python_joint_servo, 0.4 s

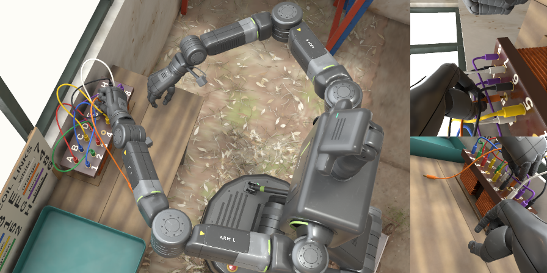R joints 74 51 -81 92 95 -41 -9, 538 -154 95, -5 24 -97, 71 69 14, 8, tips 15 30 124, 15 63 125, 7 43 75, -10 40 66, -22 39 59. L joints 94 12 -106 65 65 -12 -25, 700 -63 176, 79 -6 -61, -2 99 -12, 0, tips 14 -37 125, 17 -54 126, 7 -44 66, -10 -42 59, -22 -41 54. Torso joints 256. Base. Camera 341 439 1509, 1 -35 -94, -94 -32 10
right.servo_j([1.299, 0.886, -1.408, 1.608, 1.662, -0.708, -0.151])
right.gripper.move(0.008)
right.move_thumb(0.015, 0.030, 0.124)
right.move_index(0.015, 0.063, 0.125)
right.move_middle(0.007, 0.043, 0.075)
right.move_ring(-0.010, 0.040, 0.066)
right.move_little(-0.022, 0.039, 0.059)
left.servo_j([1.644, 0.212, -1.851, 1.134, 1.134, -0.207, -0.433])
left.gripper.move(0.000)
left.move_thumb(0.014, -0.037, 0.125)
left.move_index(0.017, -0.054, 0.126)
left.move_middle(0.007, -0.044, 0.066)
left.move_ring(-0.010, -0.042, 0.059)
left.move_little(-0.022, -0.041, 0.054)
torso.move(0.256)
base.move(0.000, 0.000, 0.000)

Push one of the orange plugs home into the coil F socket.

right.servo_j([1.299, 0.886, -1.408, 1.607, 1.663, -0.708, -0.151])
right.move_middle(0.006, 0.043, 0.074)
left.servo_j([1.644, 0.210, -1.856, 1.127, 1.143, -0.200, -0.439])
left.move_thumb(0.016, -0.052, 0.120)
left.move_index(0.019, -0.039, 0.121)
left.move_middle(0.007, -0.045, 0.063)
left.move_ring(-0.010, -0.043, 0.056)
left.move_little(-0.022, -0.042, 0.052)
